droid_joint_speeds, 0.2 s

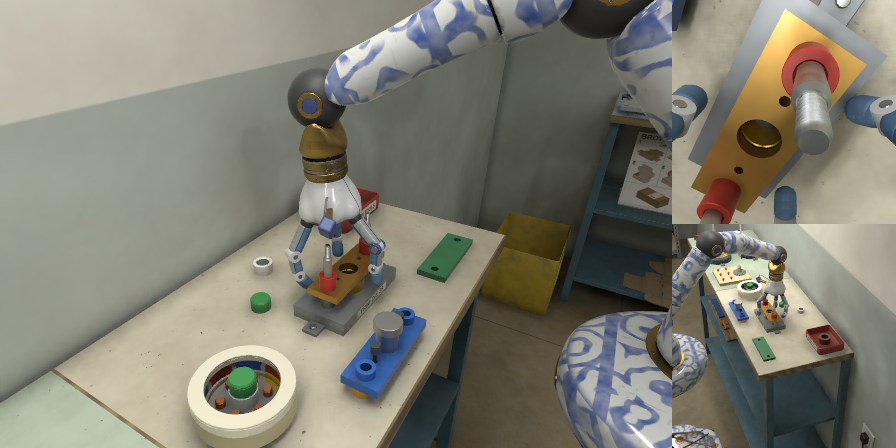R joints -7 37 10 83 -8 67 18, 548 112 47, -10 -5 -99, 100 1 -10, 97, tips 0 -64 147, 45 28 146, -45 27 146. Torso joints 466. Base. Camera 252 610 431, 46 -75 -47, -86 -52 0

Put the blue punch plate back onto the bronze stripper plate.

[0.00, -0.11, 0.01, -0.03, 0.02, 0.15, -0.01, 0.33, 0.000, 0.013, 0.000, 0.000, 0.000, 0.000, 0.000, 0.000, 0.000, 0.000, 0.000, 0.000, 0.00]
